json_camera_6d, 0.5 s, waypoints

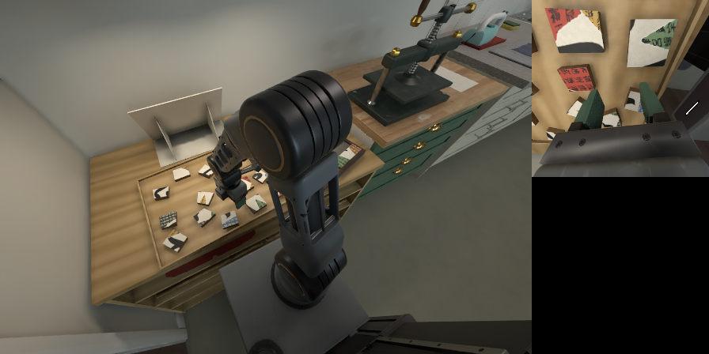R -108 70 692, 0 58 81, 73 55 -40, 56. Base. Head -27 54. Camera 666, 0 -59 -81
{"arm": {"position": [-0.108, 0.070, 0.692], "rotation": [0.684, -0.595, 0.423, 0.730, 0.554, -0.401], "gripper": 0.056}, "base": [0.000, 0.000, 0.000], "head": [-0.476, 0.943]}

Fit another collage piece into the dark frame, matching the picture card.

{"arm": {"position": [-0.207, 0.111, 0.673], "rotation": [0.666, -0.607, 0.433, 0.746, 0.539, -0.392], "gripper": 0.056}, "base": [0.000, 0.000, 0.000], "head": [-0.476, 0.942]}
